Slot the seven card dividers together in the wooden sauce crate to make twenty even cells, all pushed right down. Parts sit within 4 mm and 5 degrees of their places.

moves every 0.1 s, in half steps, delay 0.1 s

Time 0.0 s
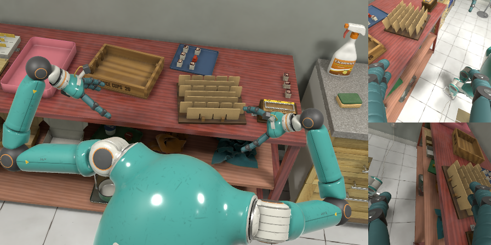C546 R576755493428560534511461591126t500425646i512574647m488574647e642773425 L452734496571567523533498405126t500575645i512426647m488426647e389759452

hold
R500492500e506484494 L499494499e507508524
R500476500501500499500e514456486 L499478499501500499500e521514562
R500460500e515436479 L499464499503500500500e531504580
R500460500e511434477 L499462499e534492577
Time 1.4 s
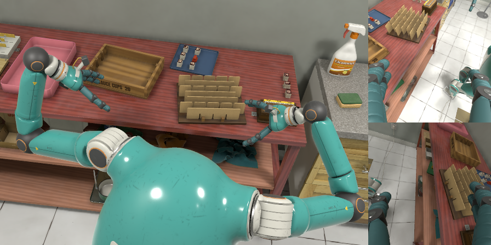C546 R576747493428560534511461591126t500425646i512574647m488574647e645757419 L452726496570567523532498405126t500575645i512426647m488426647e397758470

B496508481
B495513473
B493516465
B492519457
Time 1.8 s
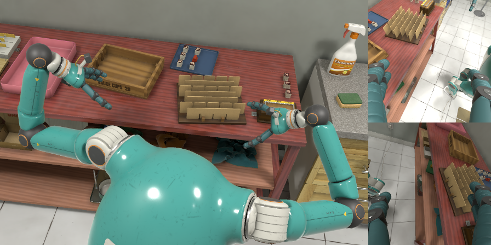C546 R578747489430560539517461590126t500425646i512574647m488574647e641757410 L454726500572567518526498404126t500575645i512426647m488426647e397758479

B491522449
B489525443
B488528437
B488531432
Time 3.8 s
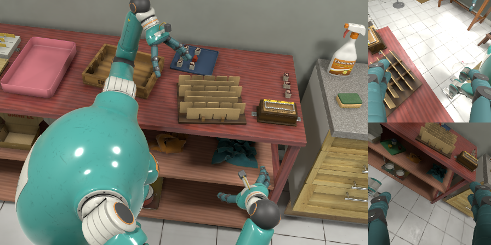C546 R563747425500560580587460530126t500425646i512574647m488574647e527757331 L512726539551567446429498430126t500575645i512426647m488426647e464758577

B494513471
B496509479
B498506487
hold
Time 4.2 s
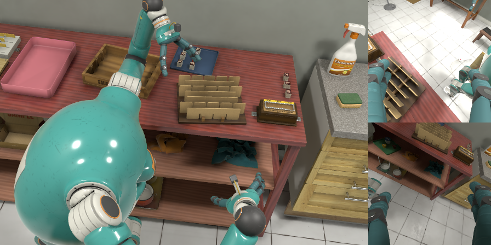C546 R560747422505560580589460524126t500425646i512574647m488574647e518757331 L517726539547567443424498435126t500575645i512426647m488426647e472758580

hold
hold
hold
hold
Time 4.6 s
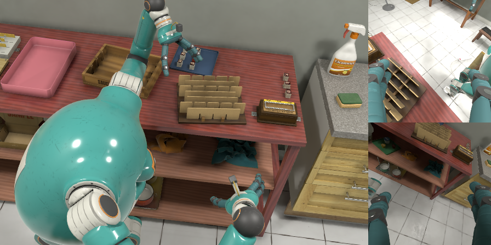C546 R560747422505560580589461524126t500425646i512574647m488574647e518757331 L517726539547567443424498435126t500575645i512426647m488426647e472758580

Lt500499500i500501500m500501500
L503502506501498501500t500491500i500509500m500509500e490498502
L504504510500496503500t500488500i500512500m500512500e482494502
L507506515501494504500t500489500i500511500m500511500e477494503
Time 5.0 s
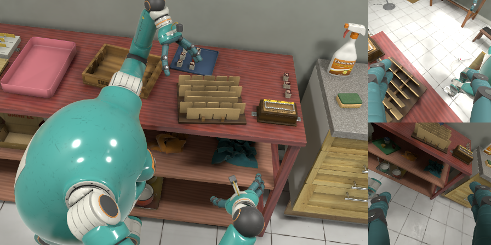C546 R560747422505560580589461524126t500425646i512574647m488574647e518757331 L517726540547568444426497433112t500565646i512436647m488436647e470758580

L512510520503492506500t500492500i500511500m500511500e477492503
L516512527504488507500t500493500i500511500m500511500e469486503
L519512532503486508500t500494500i500511500m500511500e463482503
L519514532503486508500t500494500i500511500m500511500e460478503
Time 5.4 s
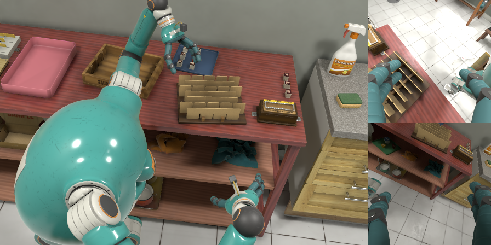C546 R560747422505560580589460524126t500425646i512574647m488574647e518757331 L521729547548572450432495427090t500557646i512449647m488449647e463755581

L519516532506486508500t500494500i500511500m500511500e459476505
L519516532506486508500t500493500i500511500m500511500e460472503
L519516532503486508500t500492500i500511500m500511500e465470502
L517516534503486508500t500491500i500512500m500512500e467468502
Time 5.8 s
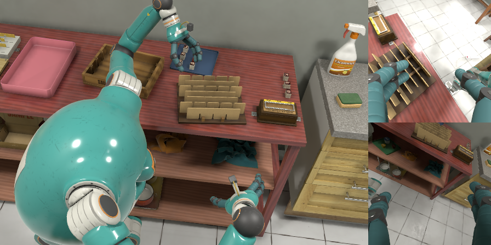C546 R560747422505560580589460524126t500425646i512574647m488574647e518757331 L525733554547577458440493420069t500548646i512462647m488462647e455749582

L519518535504486510500t500491500i500512500m500512500e472466503
L519516532506486508500t500491500i500512500m500512500e470462502
L520516531504486507500t500490500i500513500m500513500e472460500
L519516532503486508500t500489500i500513500m500513500e479460502
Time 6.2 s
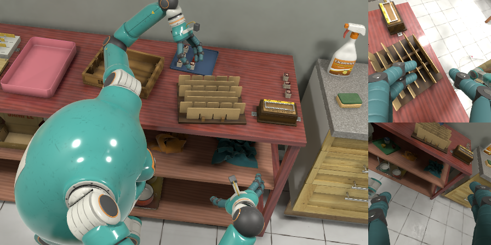C546 R560746422505560580589460524126t500425646i512574647m488574647e517756331 L529736561546581464448492415047t500538646i512475647m488475647e449740582

L519520532504486510500t500488500i500511500m500511500e484460502
L519518532506486508500t500487499i500506499m500506499e490470502
L519516532504486507500t500487499i500504499m500504499
L519520532503486508500t500495499
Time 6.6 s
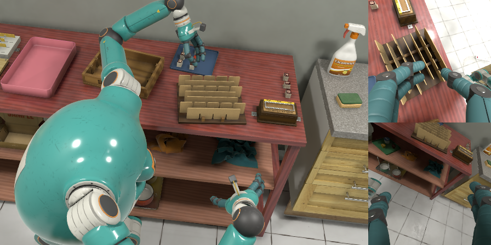C546 R560747422505560580589460524126t500425646i512574647m488574647e518757331 L533741569544586472459491409020t500522645i512485646m488485646e447734583

L517518531504486510500t500493498i500508498m500508498
L517518531506486508500t500497500i500501500m500501500
L517520531506486508500t500497501
L519522532503486508500t500497501i500497501m500497501
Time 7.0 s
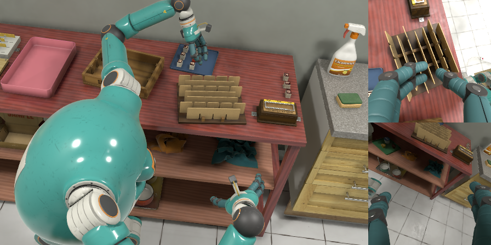C546 R560747422505560580589461524126t500425646i512574647m488574647e518757331 L537745576540589480470492405014t500518645i512487646m488487646e449731584

L519522532503486508500t500493497i500505498m500505498
L517522531506486508500t500483492i500513495m500513495
L516522529506486508500t500500501i500498501m500498501
L517522528506486508500t500505503
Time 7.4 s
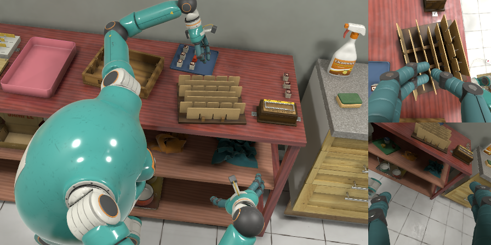C546 R560747422505560580589461524126t500425646i512574647m488574647e518757331 L541750583536592486480493402001t500510643i512492645m488492645e453728584

L519524529504486510500
L517524528504486510500
L517526528504486507500
L515528528504486507500
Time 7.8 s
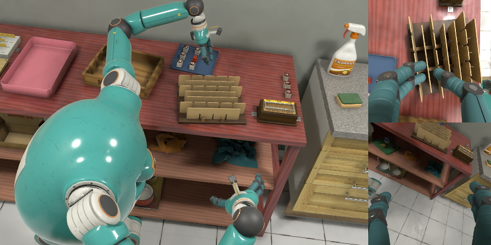C546 R560747422505560580589461524126t500425646i512574647m488574647e518757331 L544755588531595492490495401012t500515645i512486647m488486647e457724585

L513528527504486510500
L514530525504486510500
L514532522506486508500
L512528517504488507500
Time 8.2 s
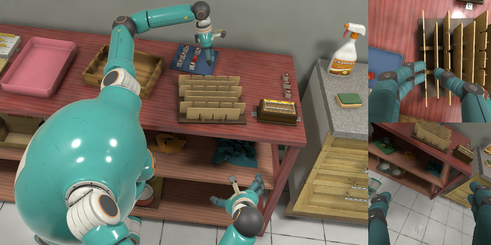C546 R560747422505560580589461524126t500425646i512574647m488574647e518757331 L547762594525597498500498400012t500515645i512486647m488486647e461721585

L509524514503490506500
L504518510501494504500
L503514506501496504500
L503508503
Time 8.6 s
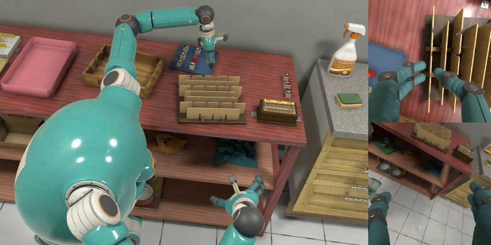C546 R560747422505560580589461524126t500425646i512574647m488574647e518757331 L548767597520598501506500400012t500515645i512486647m488486647e464720585

hold
hold
hold
L500508497
L499518496
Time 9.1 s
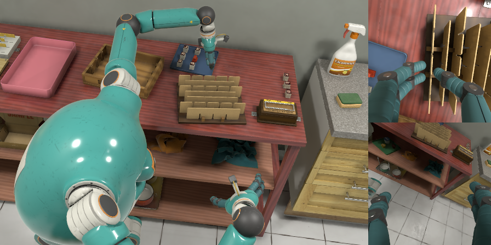C546 R560747422505560580589461524126t500425646i512574647m488574647e518757331 L548767596520598501506500400012t500515645i512486647m488486647e464720585

L497534494501502499500
L498546493
L499546496
L500542497
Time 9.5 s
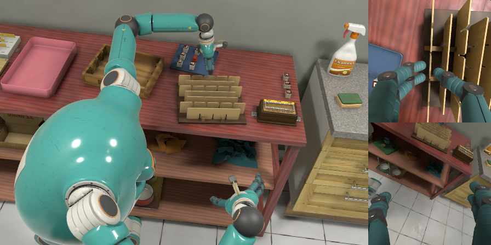C546 R560747422505560580589461524126t500425646i512574647m488574647e518757331 L548776595521598501505500400012t500515645i512486647m488486647e462722585

L500534500
L500524500t500496500i500505500m500505500
L500514500
L500506500t500495500i500506500m500506500
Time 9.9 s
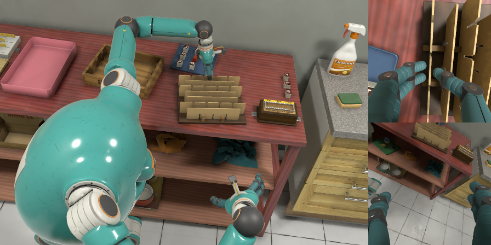C546 R560747422505560580589461524126t500425646i512574647m488574647e518757331 L548782595521598501505500400005t500512645i512489647m488489647e462723585

Lt500495500i500506499m500506499
Li500506500m500506500
Lt500499500i500501500m500501500
Lt500496497i500503498m500503498
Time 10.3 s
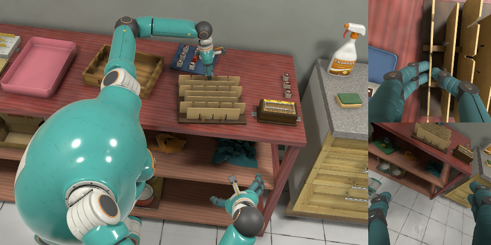C546 R560747422505560580589461524126t500425646i512574647m488574647e518757331 L548782595521598501505500400001t500510646i512492647m488493647e462723585

L500500500t500491495i500506496m500506496
L500492500t500489495i500508496m500508496
L500480500t500490496m500507497
L500460500t500491496
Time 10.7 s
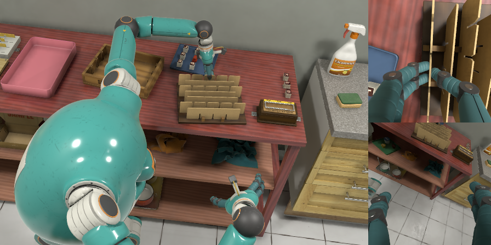C546 R560747422505560580589461524126t500425646i512574647m488574647e518757331 L548779595521598501505500400000t500509645i512493646m488493646e462723585

L500442500
L497428500500502500500
L490422502
L462438510506504500500
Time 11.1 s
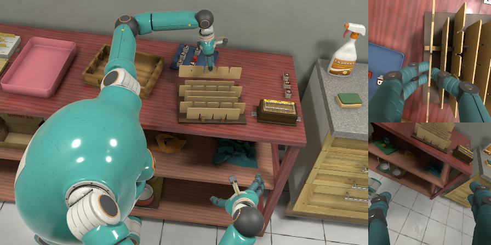C546 R560747422505560580589461524126t500425646i512574647m488574647e518757331 L546763596522598502504501400000t500509645i512493646m488493646e462721585

L431460519513506498500
L411480522524508498500
L406492523530508498500
L404498524533508498500
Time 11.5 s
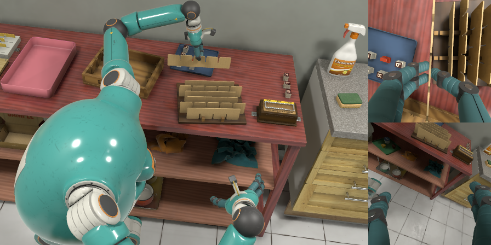C546 R560747422505560580589461524126t500425646i512574647m488574647e518757331 L530759600524596515499516401000t500509645i512493646m488493646e446727583

L403502525533510498500
L403502525523510497500e400526456
L401502527514510497500
L400500531507510498500
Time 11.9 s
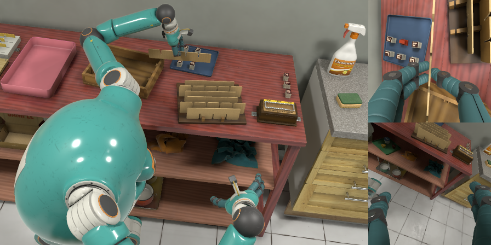C546 R560747422505560580589460524126t500425646i512574647m488574647e518757331 L505759607528591531492535407000t500509645i512493646m488493646e425734574

L400500531501510499500
L401500530494508497500
L401500530487508499500
L401500532479510502500
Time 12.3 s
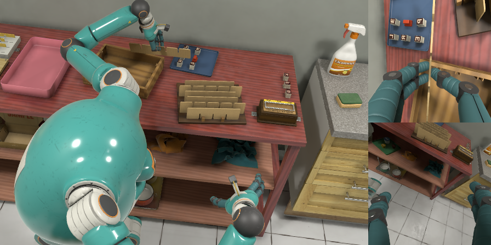C546 R560747422505560580589461524126t500425646i512574647m488574647e518757331 L483759614531592523486529405000t500509645i512493646m488493646e411738563

L401500535472510503500e487486490
L404500535469510503500e499482501
L410502532472508503500e503478506
L424508527480506503500
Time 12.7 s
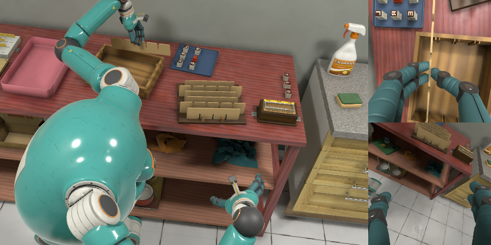C546 R560747422505560580589461524126t500425646i512574647m488574647e518757331 L465760620530595503480509403000t500509645i512493646m488493646e410734562

L439514519489506503500
L461518512496504501500
L480516506
L494510503
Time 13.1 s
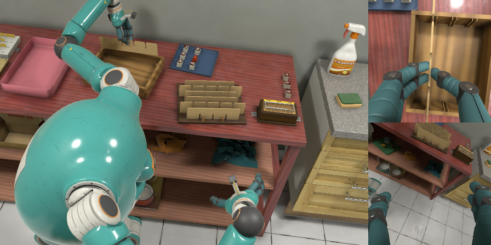C546 R560747422505560580589460524126t500425646i512574647m488574647e518757331 L455763623530595497477504403000t500509645i512493646m488493646e409733562

hold
hold
L500500500
hold
L504504496501502501500
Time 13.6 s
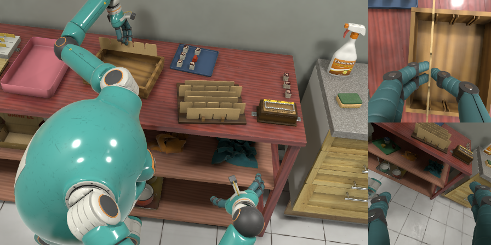C546 R560747422505560580589461524126t500425646i512574647m488574647e518757331 L456763623529596497477504403000t500509645i512493646m488493646e409734562

L508508494
L506514497500502500500
L501518499
L500522500
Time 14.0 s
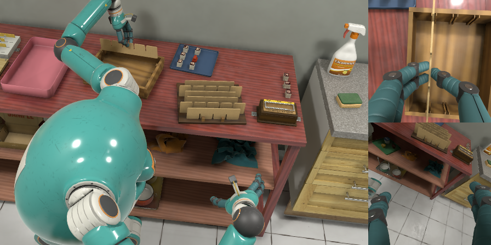C546 R560747422505560580589461524126t500425646i512574647m488574647e518757331 L457766622529596497475505403000t500509645i512493646m488493646e409735561

L500526500
L496526501
L492524503
L493524502501500501500
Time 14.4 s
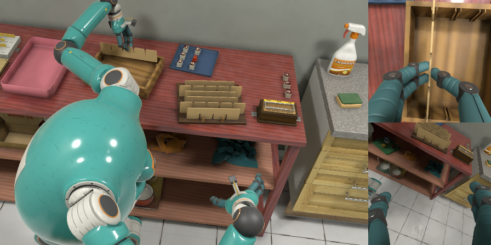C546 R560747422505560580589461524126t500425646i512574647m488574647e518757331 L456772622529596497475505403000t500509645i512493646m488493646e408738560

L497526500500500503500
L501526499502500507500
L503524500503498508500e501512499
L504514499503500506500
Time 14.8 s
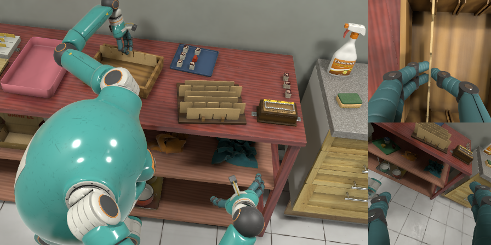C546 R560747422505560580589460524126t500425646i512574647m488574647e518757331 L456777622525597499475505403000t500509645i512493646m488493646e408740560

hold
hold
hold
L503510500500500503500
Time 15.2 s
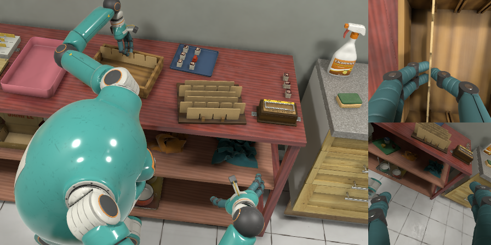C546 R560747422505560580589461524126t500425646i512574647m488574647e518757331 L456778622524597499475505403000t500509645i512493646m488493646e408741560

L506522500500500506500
L506528500500500506500
L503528500t500493497i500506498m500505498
Lt500498499i500502499m500502499
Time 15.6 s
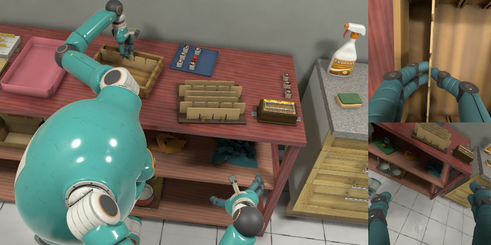C546 R560747422505560580589461524126t500425646i512574647m488574647e518757331 L457783622521598499475504403000t500508644i512493646m488493646e409742560

Lt500501500i500499500m500499500
Lt500503500i500498500m500498500
Lt500504500i500497500m500497500
Lt500504500i500496500m500496500
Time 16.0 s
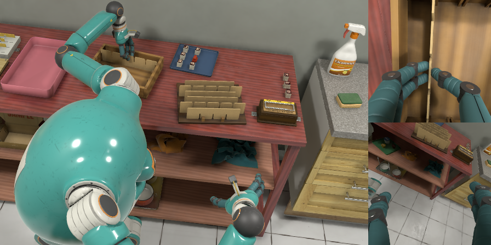C546 R560747422505560580589461524126t500425646i512574647m488574647e518757331 L457784622521598499475504403004t500512645i512490646m488491646e409742560

hold
Li500496500m500496500
L500498500
L500488500t500501500
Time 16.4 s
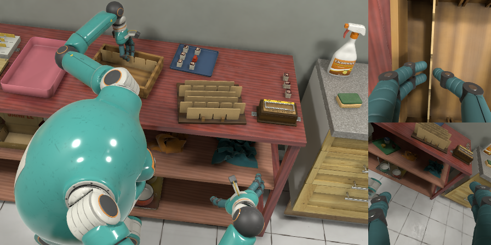C546 R560747422505560580589461524126t500425646i512574647m488574647e518757331 L457783622521598499475504403010t500514645i512487646m488487646e409742560

L500476500
L500454500t500501500
L506436497501498501500t500501500e502474507
L532434490503496500500t500501500
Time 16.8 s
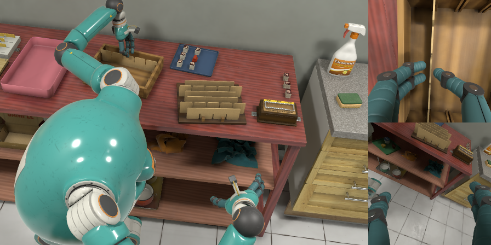C546 R560747422505560580589461524126t500425646i512574647m488574647e518757331 L457774622521598500475505403012t500515645i512486646m488486646e409738561

L563446484507494498500t500500501
L586466475518492496500
L599484468528492494500
L601496462532492492500e509526503
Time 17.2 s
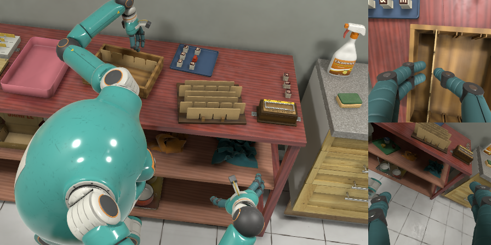C546 R560747422505560580589461524126t500425646i512574647m488574647e518757331 L475766617523596514481518404012t500515646i512486646m488486646e411737563

L603502460532492492500e516526510
L604502459525490494500e531512525
L604502456515490496500e546496539
L603502455507490498500e563490550
